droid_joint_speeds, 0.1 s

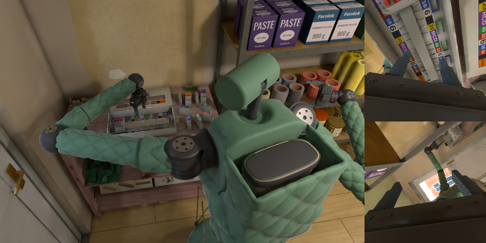R joints -48 29 68 134 -30 76 -132, 282 -516 273, 50 86 5, -31 23 -92, 110. L joints 84 58 -90 117 85 -87 101, 679 271 110, 0 0 -100, 67 -74 0, 64. Torso joints 691. Base. Camera -461 454 1139, 66 -26 -71, -38 -92 -2

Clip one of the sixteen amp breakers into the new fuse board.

[0.00, 0.04, 0.09, 0.03, 0.06, -0.03, 0.07, 0.00, 0.19, -0.46, -0.12, 0.09, 0.09, -0.02, -0.99, 0.42, -0.048, 0.000, 0.000, 0.00]
